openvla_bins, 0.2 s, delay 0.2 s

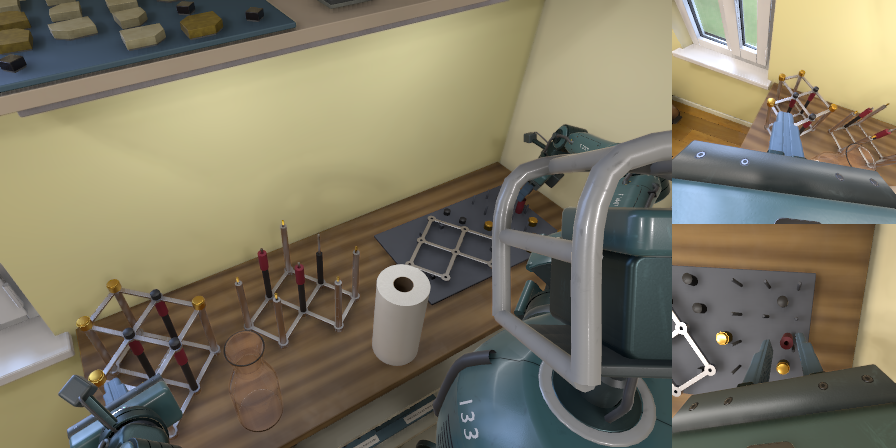R 513 -85 1284, -20 55 81, 71 -49 51, 33. L -294 221 628, -54 -11 84, 78 -44 44, 0. Base. Camera 906, -1 -73 -69

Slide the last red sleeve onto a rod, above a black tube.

129 134 135 128 129 127 77 128 128 128 128 128 128 0 128 128 128
